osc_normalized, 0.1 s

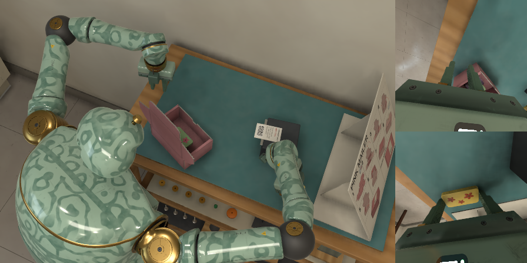R 565 -350 29, 10 -36 -93, 96 29 -1, 79. L 501 197 133, 1 0 -100, 53 -85 1, 30. Base. Camera -37 -482 1358, 36 33 -87, 69 -72 1

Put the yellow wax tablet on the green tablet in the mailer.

[-0.002, -0.003, 0.026, 0.006, -0.011, 0.000, -0.31, 0.000, 0.000, 0.000, 0.000, 0.000, 0.000, 0.45, 0.000, 0.000, 0.000]
